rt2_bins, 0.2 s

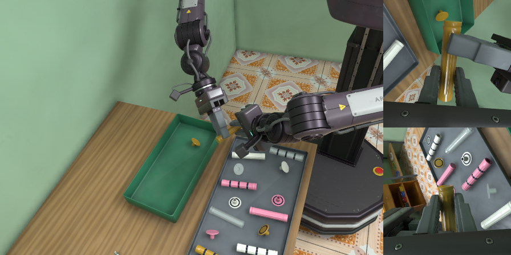R 520 -236 165, 46 64 -62, -22 -60 -77, 19. L 482 -214 163, -24 -72 -65, -21 -62 76, 18. Camera 976 90 863, -47 -45 -76, -55 82 -15

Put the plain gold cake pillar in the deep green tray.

0 128 128 128 128 128 128 255 128 128 128 128 128 128 152
